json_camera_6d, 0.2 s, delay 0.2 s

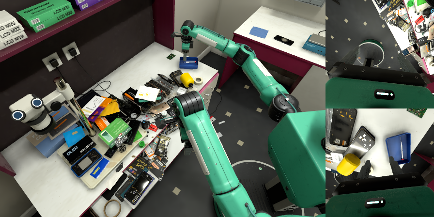R 154 -359 1326, 3 59 81, 17 -80 58, 54. L 83 114 741, 3 60 80, -9 -80 60, 110. Camera 1089, -3 -60 -80
{"right": {"position": [0.154, -0.359, 1.326], "rotation": [-0.986, -0.117, 0.122, 0.166, -0.800, 0.576], "gripper": 0.054}, "left": {"position": [0.083, 0.114, 0.741], "rotation": [-0.996, 0.089, -0.026, -0.087, -0.797, 0.598], "gripper": 0.110}}

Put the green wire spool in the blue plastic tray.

{"right": {"position": [0.110, -0.292, 1.260], "rotation": [-0.966, -0.188, 0.177, 0.257, -0.777, 0.574], "gripper": 0.054}, "left": {"position": [0.083, 0.113, 0.741], "rotation": [-0.996, 0.088, -0.028, -0.087, -0.798, 0.597], "gripper": 0.110}}
